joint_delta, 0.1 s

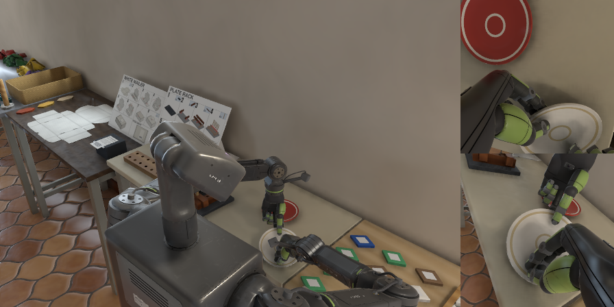R joints 67 20 -96 90 -132 30 -129, 471 99 22, -10 33 -94, 75 65 15, 0, tips 16 42 124, 24 51 125, 6 49 123, -10 42 60, -21 40 55. L joints 75 27 -83 57 85 -85 71, 553 166 51, -51 -46 -73, -54 -49 69, 5, tips 16 -34 125, 24 -54 126, 6 -54 126, -10 -40 66, -22 -39 60. Torso joints 473. Base. Camera -362 -515 998, 62 61 -49, 69 -73 -3

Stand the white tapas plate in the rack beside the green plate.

R497500497497501499499500t500504499i499498499m500501501r500500500l500500500 L500500500501501500501496t499494499i500499499m500499499r500500500l500500500 B500500500
